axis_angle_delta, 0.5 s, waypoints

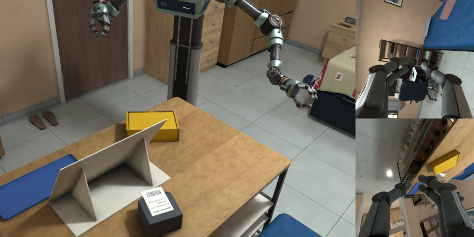R 498 -251 325, 48 31 -82, -15 95 27, 13, tips 0 -16 145, 12 15 147, -12 15 147. L 425 809 199, 59 80 -7, 11 -17 -98, 26, tips 0 22 145, 12 -21 146, -12 -21 146. Base. Camera 1912 707 955, -78 -28 -56, -38 92 7

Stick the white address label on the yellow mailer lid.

right position: 0.1 -0.2 0.0; rotation: -0.13 0.95 -0.29 0.1; gripper: 1.4; thumb: 0.0 0.0 0.0; index: 0.0 0.1 0.0
left position: 0.1 -0.2 0.0; rotation: 0.03 0.99 -0.17 0.7; gripper: 2.5; thumb: 0.0 0.0 0.0; index: 0.0 -0.1 0.0; middle: 0.0 -0.1 0.0
base: -3.9 16.1 -17.2
